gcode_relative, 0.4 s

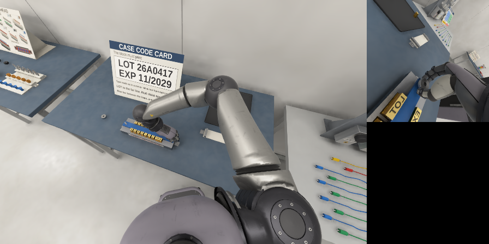R 392 -3 60, 1 0 -100, -50 -86 0, 21, tips 12 21 104, 20 55 105, 5 55 105, -8 36 47. Base. Head -10 59. Camera 120 -12 647, 51 -9 -86, -18 -98 0

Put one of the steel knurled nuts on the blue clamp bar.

G91 G1 X-0.4 Y0.4 Z-0.1 A0.2 B0.2 C-45.9 S6.1
